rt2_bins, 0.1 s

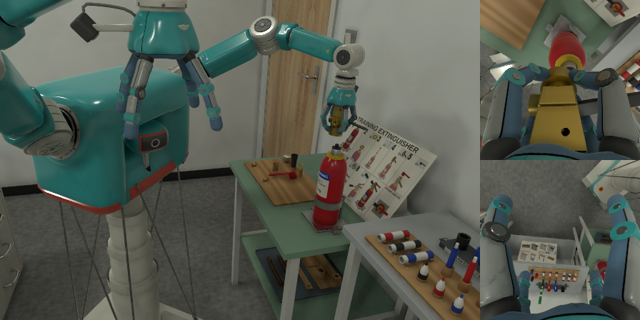R 421 -370 538, 0 0 -100, 0 100 0, 126, tips 0 -73 123, 72 0 123, 0 72 123, -72 0 123. L 567 318 327, -1 0 -100, 87 50 -1, 34, tips 0 23 122, 25 0 122, 0 -25 122, -23 0 122. Base. Camera 682 -753 683, -34 84 -42, 92 39 4

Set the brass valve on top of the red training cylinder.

0 128 128 128 128 128 128 0 128 128 128 128 128 128 128 128 128 128 128 128 130 126 126 130 127 126 216 128 128 128 128 128 128 128 128 128 128 128 128 128 128 128
